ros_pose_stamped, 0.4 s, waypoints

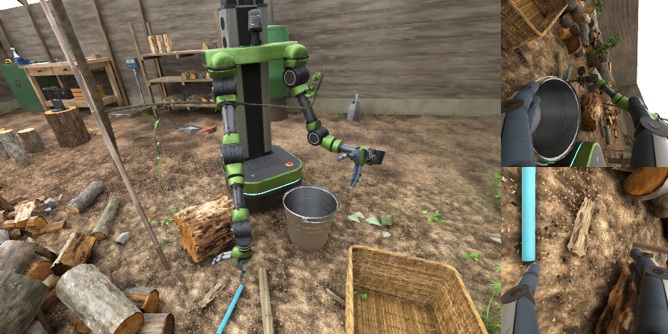R 584 -481 91, -19 -60 -78, -52 -61 59, 126, tips 0 -75 145, 12 74 147, -12 74 147. L 601 159 422, 26 -93 -27, -36 -35 86, 126, tips 0 75 145, 12 -74 147, -12 -74 147. Camera 1293 -619 1017, -81 33 -49, 42 90 -8
right_pose: {position: {x: 0.5844, y: -0.4809, z: 0.0906}, orientation: {x: 0.898, y: -0.289, z: 0.003, w: 0.332}}
right_gripper: {position: 0.1261}
right_thumb: {thumb_x: 0.0000, thumb_y: -0.0753, thumb_z: 0.1454}
right_index: {index_x: 0.0115, index_y: 0.0736, index_z: 0.1467}
right_middle: {middle_x: -0.0115, middle_y: 0.0736, middle_z: 0.1467}
left_pose: {position: {x: 0.6008, y: 0.1587, z: 0.4223}, orientation: {x: 0.794, y: -0.073, z: 0.216, w: 0.564}}
left_gripper: {position: 0.1261}
left_thumb: {thumb_x: 0.0000, thumb_y: 0.0752, thumb_z: 0.1454}
left_index: {index_x: 0.0115, index_y: -0.0741, index_z: 0.1465}
left_middle: {middle_x: -0.0115, middle_y: -0.0741, middle_z: 0.1465}

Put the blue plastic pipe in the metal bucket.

right_pose: {position: {x: 0.6027, y: -0.4952, z: 0.0817}, orientation: {x: 0.889, y: -0.296, z: 0.088, w: 0.338}}
right_thumb: {thumb_x: 0.0000, thumb_y: -0.0748, thumb_z: 0.1456}
left_pose: {position: {x: 0.6008, y: 0.1590, z: 0.4221}, orientation: {x: 0.796, y: -0.077, z: 0.220, w: 0.558}}
